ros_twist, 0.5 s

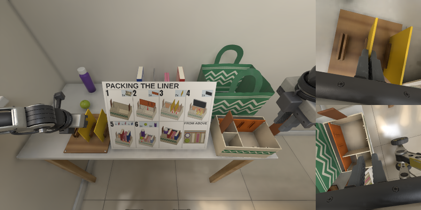R 307 -341 270, -1 -17 -98, -100 5 0, 15. L 418 317 98, 47 -1 -88, -1 -100 0, 3. Base. Head 0 50. Camera 117 0 576, 64 0 -77, 0 -100 0

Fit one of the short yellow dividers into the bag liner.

right_twist: {linear: {x: 0.000, y: 0.000, z: 0.000}, angular: {x: 0.00, y: 0.00, z: 0.00}}
right_gripper: {position: 0.015}
left_twist: {linear: {x: 0.000, y: -0.001, z: 0.101}, angular: {x: 0.00, y: 0.00, z: 0.00}}
left_gripper: {position: 0.000}
cmd_vel: {linear: {x: 0.000, y: 0.000}, angular: {z: 0.000}}
head: {pan: 0.00, tilt: 0.00}
